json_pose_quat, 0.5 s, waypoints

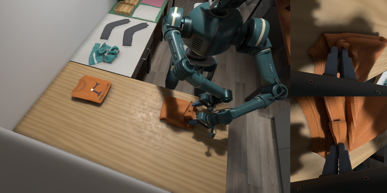R 343 27 820, -1 -58 -82, -9 -81 58, 4. L 473 14 818, -2 -57 -82, -8 -82 57, 6. Base. Camera 836 -205 1673, -49 -10 -87, -22 97 1
{"right": {"position": [0.343, 0.027, 0.820], "rotation": [0.303, 0.952, -0.043, 0.010], "gripper": 0.004}, "left": {"position": [0.473, 0.014, 0.818], "rotation": [0.300, 0.953, -0.041, 0.003], "gripper": 0.006}, "base": [0.000, 0.000, 0.000]}

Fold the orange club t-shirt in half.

{"right": {"position": [0.345, 0.028, 0.820], "rotation": [0.308, 0.950, -0.043, 0.011]}, "left": {"position": [0.476, 0.014, 0.818], "rotation": [0.306, 0.951, -0.041, 0.004]}}
